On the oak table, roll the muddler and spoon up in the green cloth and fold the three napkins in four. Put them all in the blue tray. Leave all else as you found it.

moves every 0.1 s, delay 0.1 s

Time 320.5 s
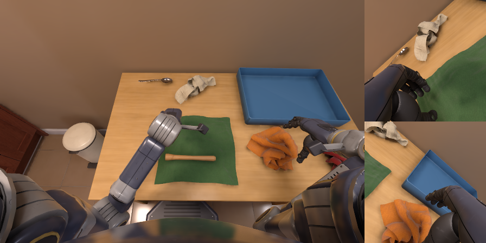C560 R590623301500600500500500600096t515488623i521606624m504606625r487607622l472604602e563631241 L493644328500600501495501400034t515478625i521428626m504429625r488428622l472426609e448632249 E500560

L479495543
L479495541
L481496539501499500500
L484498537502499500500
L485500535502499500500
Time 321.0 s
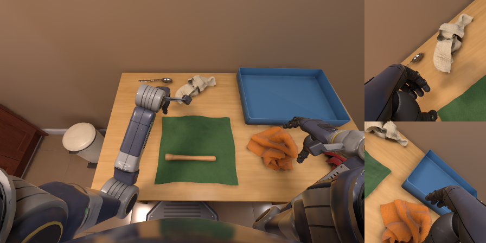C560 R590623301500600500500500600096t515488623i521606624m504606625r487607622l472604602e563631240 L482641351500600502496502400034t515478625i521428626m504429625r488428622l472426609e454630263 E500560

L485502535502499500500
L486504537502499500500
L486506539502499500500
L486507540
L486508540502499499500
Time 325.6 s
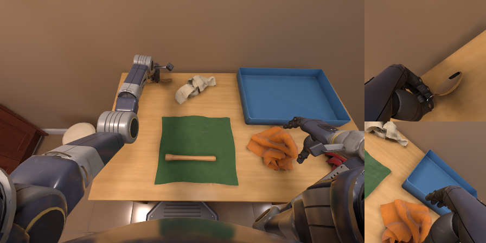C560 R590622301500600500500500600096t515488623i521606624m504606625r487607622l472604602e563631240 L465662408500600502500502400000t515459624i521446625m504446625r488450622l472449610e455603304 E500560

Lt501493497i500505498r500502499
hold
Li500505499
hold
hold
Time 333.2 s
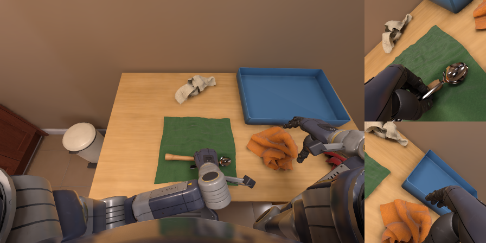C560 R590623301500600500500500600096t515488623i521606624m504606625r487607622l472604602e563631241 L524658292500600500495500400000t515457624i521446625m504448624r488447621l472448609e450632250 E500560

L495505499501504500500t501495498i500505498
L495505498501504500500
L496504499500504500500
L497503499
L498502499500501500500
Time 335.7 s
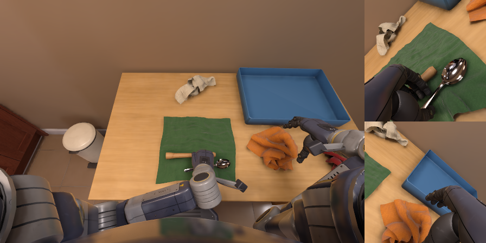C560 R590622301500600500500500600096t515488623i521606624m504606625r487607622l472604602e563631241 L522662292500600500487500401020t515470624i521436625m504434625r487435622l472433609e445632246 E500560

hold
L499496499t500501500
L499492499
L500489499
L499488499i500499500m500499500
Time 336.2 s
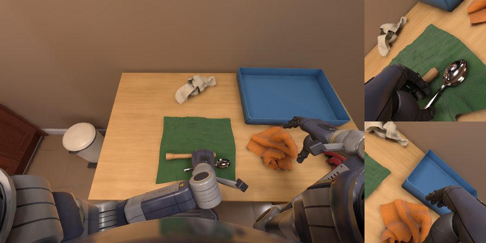C560 R590622301500600500500500600096t515488623i521606624m504606625r487607622l472604602e563631241 L522659292500600500487500401020t515471624i521436625m504436625r487435622l472433609e445632246 E500560

L499486499
L499486498t500501501r500499500l500499500
L499487498
L497488498500501500500t500502500i500499500m500498500r500498500l500498500
L490488497
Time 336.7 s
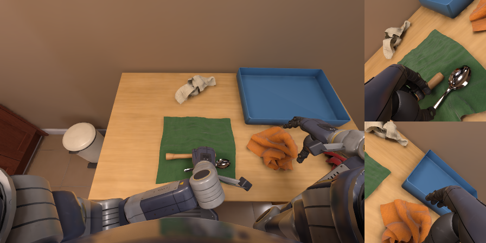C560 R590622301500600500500500600096t515488623i521606624m504606625r487607622l472604602e563631241 L522652291500600500486500401022t515472625i521435625m504435625r487434622l472432609e447632248 E500560

L481487496500501500500t500503500i500497500m500497500r500497500l501497500
L472487495500502500500
L465488494500502500500t501504500i500496500m500497500r500496500l500497500
L462488494500502500500
L461488494500502500500t500503500i500497500m500497500r500497500l500497500
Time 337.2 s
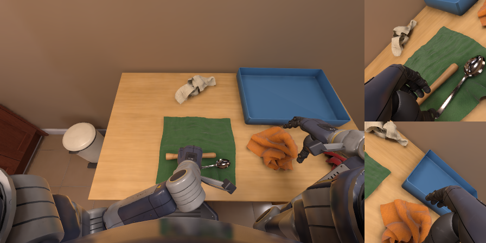C560 R590622301500600500500500600096t515488623i521606624m504606625r487607622l472604602e563631241 L508645289500600500483500401030t515475624i521431625m504431625r487430622l473428609e439632242 E500560

L463490495500502500500t500503500i500497500m500497500r500498500l500497500
L467492495500502500500t500504500i500496500m500496500r500497500l500496500
L475494496r500497500
L484496497501501501500
L493498499
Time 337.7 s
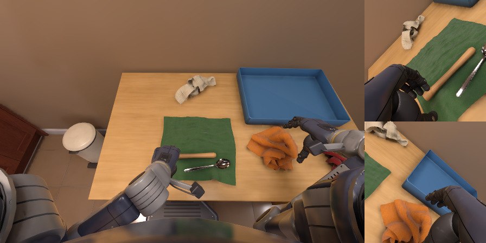C560 R590622301500600500500500600096t515488623i521606624m504606625r487607622l472604602e563631241 L491641287500600500480500402039t515480624i521426625m504426626r487426622l472424609e425627229 E500560

hold
hold
hold
L499500499
hold
R499499500 L499500500
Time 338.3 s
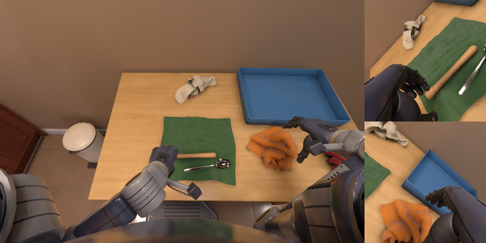C560 R590622301500600500500500600096t515488623i521606624m504606625r487607622l472604602e563631241 L490640287500600500479500402040t515480624i521426625m504426626r487425622l472424609e424626227 E500560

R499500501 L499500501 B498499500
R499500503 L499500502 B497499500
R498499503 L498500503 B495499500
R498499504 L497500504 B494498500
R497499505 L497500505 B493497500
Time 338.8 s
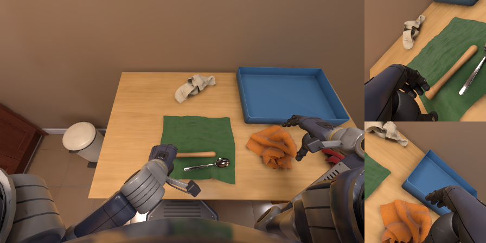C560 R590622303500600500500500600096t515488623i521606624m504606625r487607622l472604602e564631241 L489641289500600500480500402040t515480624i521426625m504426626r487425622l472424609e424626227 E500560

R497500506 L498499507 B493497500
R496500508 L497499509 B491497500
R496499510 L496500510 B490497500
R496499509 L496500510500500499500 B489496500
R495499509 L496499510 B489496500
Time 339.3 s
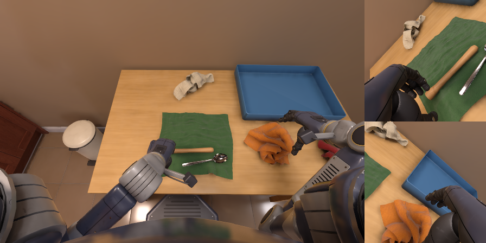C560 R588622308500600500500500600096t515488623i521606624m504606625r487607622l472604602e566631242 L488641294500600500479500402040t515480624i521426625m504426626r487425622l472424609e426627227 E500560

R495500511 L495499511500500500500 B488496500
R495500513 L495500512 B487495500
R495499513 L495500513 B486495500
R495499513 L495499513 B485495501
R495499513 L494499513 B485495500
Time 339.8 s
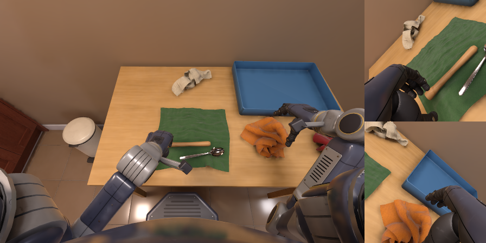C560 R585623315500600500500500600096t515488623i521606624m504606625r487607622l472604602e571630244 L485641301500600500479500402040t515480624i521426625m504426626r487425622l472424609e430628228 E500560

R494499514 L493500514 B485495500
R494500514 L494500515 B485495500
R494500514 L495499515 B485494500
R494499515 L495499515 B485494500
R494499514 L494500515 B484495500
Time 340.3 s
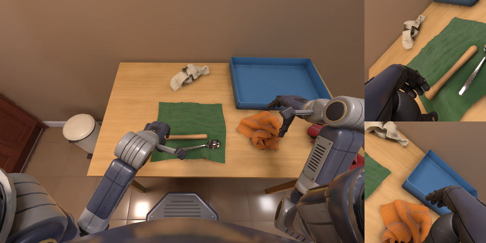C560 R583622324500600500500500600096t515488623i521606624m504606625r487607622l472604602e576628248 L482641310500600500479500402040t515480624i521426625m504426626r487425622l472424609e436630231 E500560

R494499513 L494500514 B484495500
R494499513e511495507 L493499513 B485495500
R494499514 L494499513 B486495501
R494500514 L495500514 B486495501
R495500513 L495500513 B486495500
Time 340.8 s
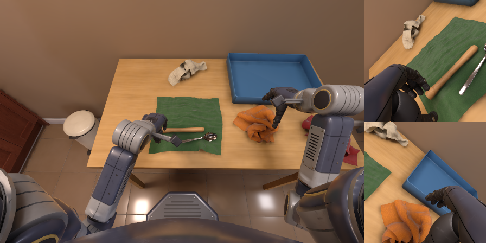C560 R579622332500600500500500600096t515488623i521606624m504606625r487607622l472604602e582626253 L479641318500600500479500402040t515480624i521426625m504426626r487425622l472424609e441631236 E500560

R495499511 L495499512 B487495500
R495498510 L495499511 B488496500
R496499510 L495500510 B489496500
R496500510 L495500510 B490496500
R496499509 L496499509 B491497500
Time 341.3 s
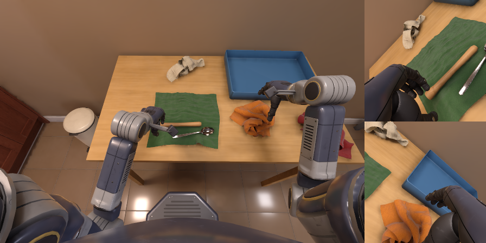C560 R577622339500600500500500600096t515488623i521606624m504606625r487607622l472604602e585623257 L477641325500600500479500402040t515480624i521426625m504426626r487425622l472424609e445632240 E500560

R497499507 L497499507 B491497500
R496499506 L497500506 B492497500
R497499505 L497500505 B494498500
R498499504 L498499504 B495499500
R497500503 L498500504 B496499500
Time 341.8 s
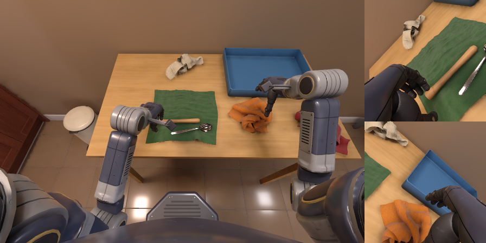C560 R576622343500600500500500600096t515488623i521606624m504606625r487607622l472604602e587622261 L475641329500600500479500402040t515480624i521426625m504426626r487425622l472424609e447632244 E500560

R498499502 L498500502 B497499500
R499499500
L499499499
hold
hold
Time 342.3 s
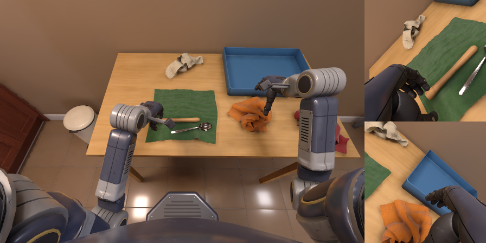C560 R575622344500600500500500600096t515488623i521606624m504606625r487607622l472604602e587622261 L475641330500600500479500402040t515480624i521426625m504426626r487425622l472424609e447632244 E500560

hold
hold
R497500497t500502501i500499500m500499500r500497500l500498501 L499500498
R494502494500499500500t500510503i500495502m500497501r500494500l500496502 L499501498i500501500r500501500
R492503493t500504501i500495501m500495500r500495500l500497502 L499502498
R490503492500499500500t500505501i500494501r500495500 L499502498500499500500t500499500i499500500m500501500l500501500
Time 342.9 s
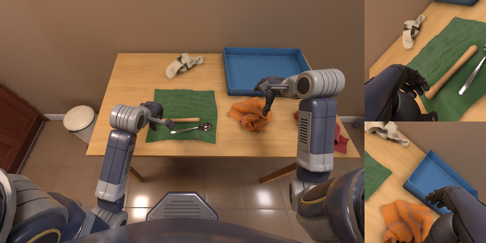C560 R574623343500600500500500600096t515491624i521604625m504605625r488604622l472602603e586622260 L475641330500600500479500402040t515480624i521426625m504426626r487425622l472424609e447632243 E500560

R488505491500498500500i500496500m500496500 L498502497i499500500
R487506490500498500500t500504500i500496500m500495500r500495500l500498501 L498503497
R486507489500498500500i500496500r500496500l500497502 L498503497i500501500
R484508488500498499500t500503500i500496500m500496500r500495500 L498504497500499500500i501500500r500501500
R483508488500498500500t500503500i500496500m500495500r500496500l500497501 L498504497t500495500i500502500m500502500
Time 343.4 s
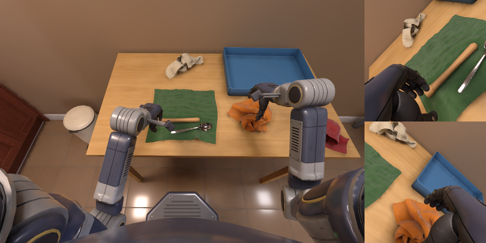C560 R568626338500600500497500600084t515498625i521596626m504598626r488596622l472599605e581626256 L474643329500600500480500402038t515480624i520426625m504427625r487426622l472424609e446632242 E500560

R483508488500497500500i500496500r500495500l500495502 L498504496t500499500i501500500m500501500l500501500
R482509489t500503500i500496500m500495500r500496500l500495502 L498505496500499500500t500495500i500502500m500502500
R482510489500498500500t500506500i500496500m500495500r500495500l500495502 L498505497t500501500i500501500m501500500r500501500
R482510489500497500500t500502500i500496500m500495500r500496500 L498504497
R482511489t500505500i500496500m500495500r500495500l500496500 L498505496
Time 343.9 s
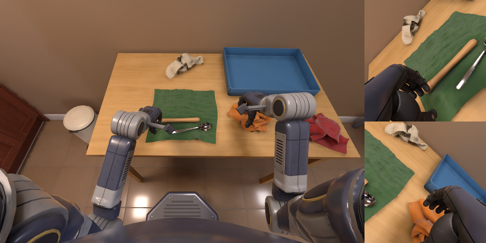C560 R558632333500600500492500600073t515502625i521589626m504591626r488590622l473590609e569630249 L474645328500600500482500402033t515476624i521428625m504428625r487427622l472425609e445632239 E500560

R481511489500498500500t500502500i500496500m500495500r500496500 L499505496
R481510490500498500500t500506500i500496500m500495500r500495500l500497499 L499505497t500499500m499501500r500501500l500501500
R482510491500498500500t500507500i500496500m500495500r500495500l500498500 L498505497t500499500
R482511492500498500500t500509500i500496500m500495500r500495500l500495500 L498505496500499500500
R480512493500498500500t500507500i500495500m500495500r500495500 L499505496i500501500
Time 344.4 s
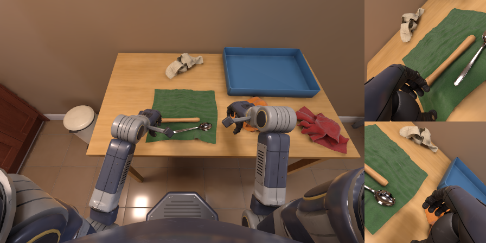C560 R548638327500600500488500599059t515509625i521583626m504583626r488582622l473584609e552632240 L473648326500600500482500402034t515477624i521428625m504429625r487428622l472426609e443632236 E500560

R478513493t500505500i500495500m500495500r500495500l500496500e464494483 L499505496i500499500r500501500l500501500
R476514493500498500500i500495500m500495500r500495500l500496500e465492482 L498506496t500496500i500502500m500502500
R475515493t500504500i500495500m500494500r500495500l500495500 L498506496t500499500m500501500l500502500
R476515493499498500500t500505500i500494500m500495500r500495500l500495500 L499506496499500500500t500496499m500502499
R479515494i500494500m500494500r500495500l500495500 L500506496t500501500i500499500m500501500r500501500
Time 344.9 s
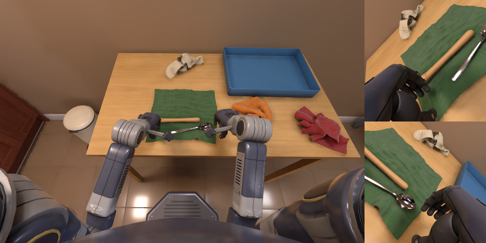C560 R536646324500600500485500599044t515517625i521576626m504575626r488575622l473577609e534628231 L472652325500600500483500402030t515475624i521430625m504430625r488429622l472427609e441631233 E500560

R483515495500499500500t500505500 L500506497i500501500
R486515496500499500500t500507498i500497499m500498499 L500507497
R492514497t500503500i500499500m500499500 L499508497i500501500
R497513498t500501500 L500508498
R499513499 L500509499
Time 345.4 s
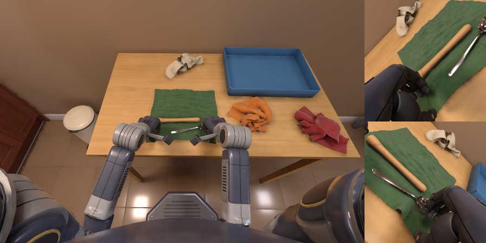C560 R527654322500600498483502598029t515525624i521569625m504570625r488570622l473572609e528625224 L472656323500600499483499402029t515476624i521431625m504431625r488430622l472428609e440630230 E500560

R500513499 L500511500
R501513499 L500511499
R501511499 L501510499
R500508499 L501508499
R500505499e496498499 L500505499
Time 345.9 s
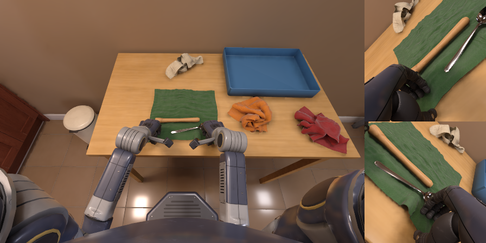C560 R527662322500600498483502598030t515524625i521570626m504569626r488570622l473572609e527624222 L472662323500600499483499402030t515476624i521431625m504431625r488430622l472428609e439630228 E500560

R500503499 L500502499m500499500
hold
hold
Rt500504499i500498499m500499499r500493500l500493500 Lt500498500m501500500r500506500l501506500
Rt500508498i500496499m500498499 Lt500492499i500503500m500502500
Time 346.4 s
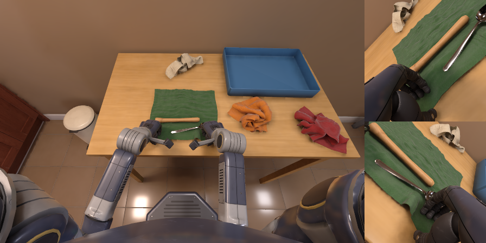C560 R527663322500600499483501599030t515524625i521569626m504569625r488570622l473572609e526623222 L472663324500600499483499402029t515476624i521431625m504431625r488430622l472428609e439630228 E500560

Rt500503500i500498500m500499500r500495500 Lt500497499i500501500m500501500
Rt500505499i500497500m500499500 Lt501491498i500504499m500503499l500502500
Rt500498501i500501501m500501501l500501500 Lt500501500i500499500m500499500
R500501499t500506499i500497500m500498500r500499500l500499500 L500501499t500495499i500503500m500501500
R500501500t500497500i500499500r500503500l500503500 Lt501489497i500506499m500503500
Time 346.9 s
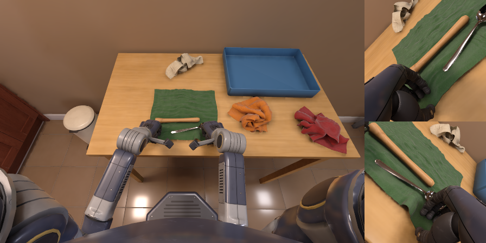C560 R527663322500600499483501599022t515530624i521567625m504568625r488564622l472566609e526623222 L472663324500600499483499402021t516469623i521433624m504433624r488436622l473434609e439630228 E500560

Rt500498500 Lt501484495i500509498m500504499r500501500
Rt500499500i500499500m499500500r500498500l500498500 Lt502479492i500512496m500507498r500502500l500502500
Rt501509498i500496499m500499499 L500501500t501487496i500508498r500503500l500503500
Rt502518495i500492498m500496499 Lt498515506i500495503m500500502r500500499l500500501
R500501500t502525491i500487496m500494498 L500499501t499512505i500496502m500497502r500502500l500502500
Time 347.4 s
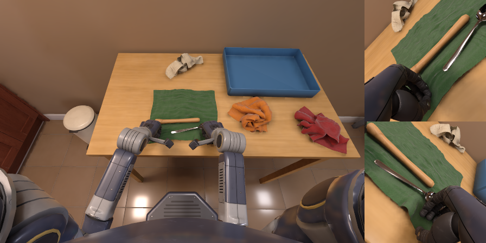C560 R527663323500600499483501599015t516534623i521563625m504565624r488562622l472564609e526624222 L472663324500600499483499402000t516451618i521442623m504440623r488438622l472436609e439630228 E500560

R500500501r500499500l500499500 Lt500503502i500500501m500500501r500503500l500503500
Rt501512495i500493498m500496499r500498500l500498500 Lt500506502i500498501m500500501r500500501l500501500
R501499501t499486506i500504502m500501502 L501501500t500501501m500499501r500503500l500503500
Ri500502502m500500502 L501501500t501493498i500503499m500502500
R500499500t499493504i500501501m500502502r500498500l500498500 L501501500t502480492i500508497m500504498r500503500l500503500
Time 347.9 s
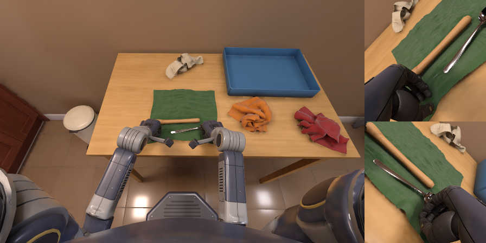C560 R527663323500600498483502598000t516544621i521558624m504560624r488560622l472562609e527624223 L472663325500600499483499402008t515463624i521441624m504439625r488441622l472439609e439630229 E500560

Rt499496502i500500501m500499501 Lt503476490i499511496m500506498r500502500
R500500501t500505499i500499500m500499500r500496500l500496500 L500500500t502483492i499509497l500501500
Rt501514495i500494498m500496499 Lt502488494r500501500l500501500
Rt502521492i500490497m500495498r500497500l500497500 L500500500t500511504i500496501m500496502
R500500499t502513495i500493498 Lt501503502i500501500m500499501r500502500l500502500
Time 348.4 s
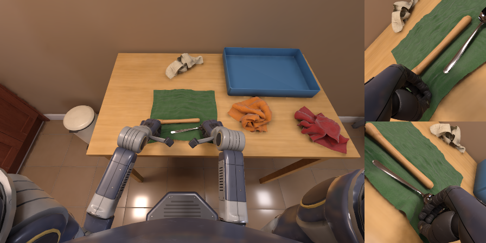C560 R527663324500600498483502598000t516545622i521556624m504558624r488556622l472558609e527624223 L472663325500600499483499402000t515451620i521443624m504444623r488443622l472441609e439630229 E500560

Rt502513494i499491497m500496499r500499500 Lt500510504i500499501m500500502r500500499l501500500
Rt500489504i499500501m500500502r500501500l501501500 Li500500501
Rt500496502i499499500m500502501r500498500l501498500 Lm500499501r500499500l501500500
Rt500490503i500500501m500501501r500501500l500501500 Lt500495499m500500499r500502500l500502500
Lt501489496i500503499m500501499
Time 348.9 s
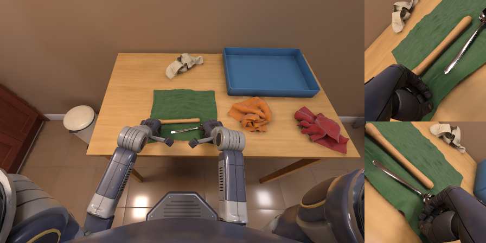C560 R526663324500600499483501598000t515543623i521556625m504556625r488555622l473557609e527624223 L472663325500600499483499402002t515461624i520444625m504444625r488444621l473442609e440630230 E500560

Rl500502500 Lt501488496
Rt500503500i500495500m500496500r500495500l500495500 Lt502485494i500507497m500503499l500501500
Rt500504500 Lt503481490i500511495m500505498
Ri500494499m500495500r500495500l500494500 Lt500504503i500502501m500502502r500504501l500505500
Rt500504500i500494498m500495500r500495500l501495500 L501500500t500505503
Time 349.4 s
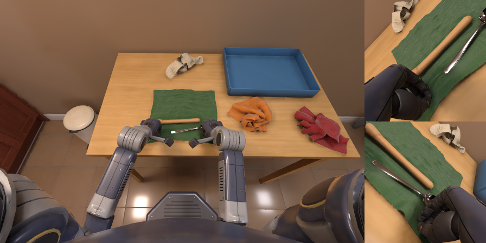C560 R526663324500600499483501598000t515541624i521552626m504553625r488551622l472553609e527624223 L472663325500600499483499402000t515451621i521444624m504446623r488446621l473444609e440630230 E500560

Rt500504500i500495499m500495500 Lt500504503m500503501r500505500l500505500
Rt500505500m500495500 Lt500498501i500505500m500505500r500505499l500504500
Rt501506500 Li500505500m500505500
Rt501506498m500498499 Lt500496500i500506500m500505500r500502500
R501501500t502518493i499489496m501495497 Li500506498m500502499
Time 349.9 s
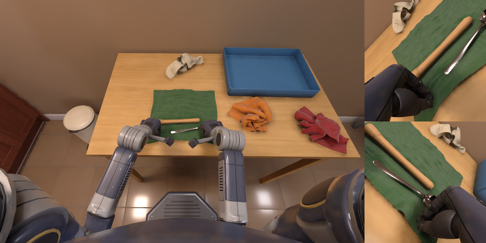C560 R526663324500600499483501598000t514542626i521551626m504548626r488547622l473549609e527624223 L472662326500600499483499402000t515457625i521447626m504450626r487453621l472451609e440630230 E500560

Rt503530487i498482492m501492495 L500502498t502485495i499511497m501506498
Rt504532485i497481491m501491495 Lt503473489i498515494m501508496
Lt504467484i498518492m501510495
Lt505469485
Rt505528487m503492496
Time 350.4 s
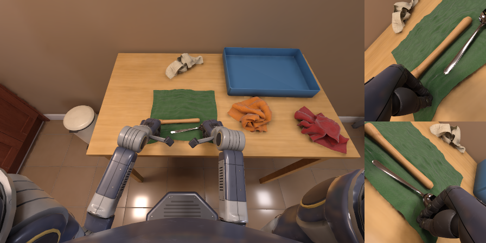C560 R527663324500600499483501598000t513547624i522550626m502547625r488547622l473549609e527625224 L472662325500600499483499402000t513453624i520448626m502453625r487453622l472451609e440630230 E500560

hold
hold
Rm500491495
hold
R500500499 L500500499
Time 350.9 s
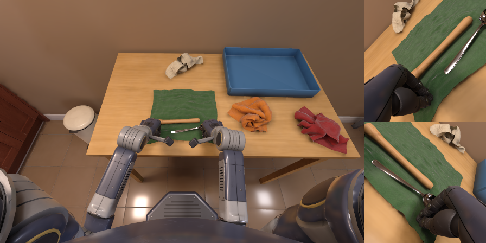C560 R527663324500600499483501598000t514548624i523551626m504548626r488547622l473549609e527625224 L472662325500600499483499402000t513452624i520448626m502453625r487453622l472451609e440630230 E500560

hold
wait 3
R501500500
L501501500
hold
L501502499
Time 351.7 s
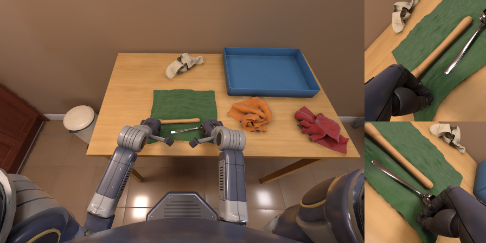C560 R527663324500600499483501598000t513549624i523550626m503547625r488547622l473549609e528625224 L472662325500600499483499402000t513452624i520448626m502453625r487453622l472451609e440630230 E500560

R500499500 L501500499
R500497501499500500500 L501498500499500500500
R501493501498500500500 L501494501498500500500
R501491502498500499500 L500491501498500501500
R501490502498500499500 L500490501498500501500
R500490501498500500500t502496501i499498499m501501500r500502500l500501500 L500490501498500500500
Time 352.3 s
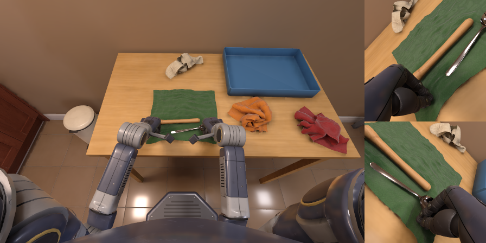C560 R527660325501600496483505598000t513549624i523550626m503547625r488547622l473549609e530626226 L472660326499600496483496402000t513452624i520448626m502453625r487453622l472451609e441631232 E500560

R500492500t501494500i499501500m501503500r500504500l500504500 L500492501498500500500t502504500i501502499m502497500r500496500l500496500
R500495500499500500500t501494500 L501494501t502505500i501501500m501496500
Ll500496500
Rt500500499i500497499 Lt500501499
Rt500502499i500497499 Lt500498499i500503499m501500500
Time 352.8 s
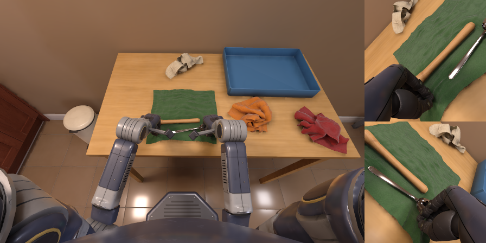C560 R527657325501600493483507598000t514544623i522553626m504549625r488551622l473553609e534628230 L472657326499600494483494402000t514457624i522447626m503449625r488450622l472447609e443632235 E500560

Ri500497499 Lm500501500
Lt501496499i500503499
hold
Li500502499m501501499
Lt501497499
Rm499501500
Lt501496498
Rt500501499i500498499
R501500499501501500500t500498500i501500500m499502501r500502500l500501500 Lt500500499i499500500m500499500r500498500l500498500
